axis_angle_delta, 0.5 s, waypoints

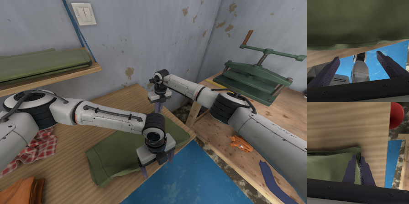R 592 -82 865, -2 5 -100, 34 -94 -5, 12. L 281 -42 871, -13 -6 -99, 38 -92 0, 109. Base. Head -6 43. Camera 152 -8 1373, 73 -7 -68, -10 -100 0

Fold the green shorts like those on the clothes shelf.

right position: 0.3 -1.5 3.1; rotation: -0.54 -0.03 0.84 0.9; gripper: 3.8
left position: 2.5 3.3 4.9; rotation: -0.02 -0.17 -0.99 23.3; gripper: 8.7
base: 0.0 0.0 0.0
